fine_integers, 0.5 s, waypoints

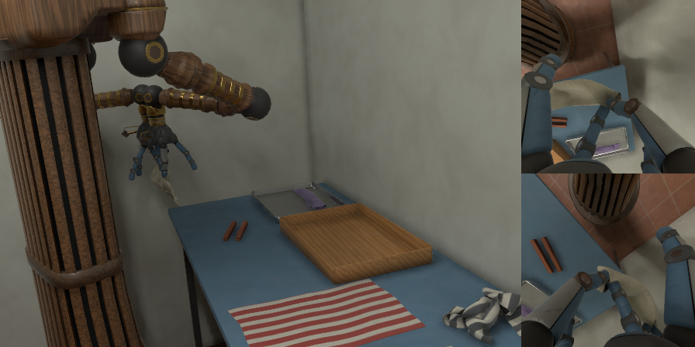R 326 205 239, -1 0 -100, 29 96 0, 0, tips 0 -9 181, 118 0 176, 0 10 181, -119 0 176. L 410 377 236, 15 2 -99, -18 98 0, 0, tips 0 8 179, 115 0 177, -1 -10 181, -129 0 171. Base. Camera -580 -1548 725, 59 76 -26, 77 -63 -8
32583,20467,23883,-4538,-30992,-52,0,0,-942,18058,11772,-12,17599,-5,980,18051,-11871,0,17589,41041,37713,23572,-2662,29734,143,0,0,767,17947,11546,1,17697,-61,-980,18069,-12906,-38,17108,0,0,0

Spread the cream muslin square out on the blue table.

28044,22545,21485,-4540,-30999,-50,0,0,-3,17540,11778,-13,17591,-7,-208,17424,-11832,0,17587,36209,39964,21103,-2649,29731,105,0,0,-710,17037,11623,0,17693,-19,1300,16669,-12951,-26,17073,-28,-14,4
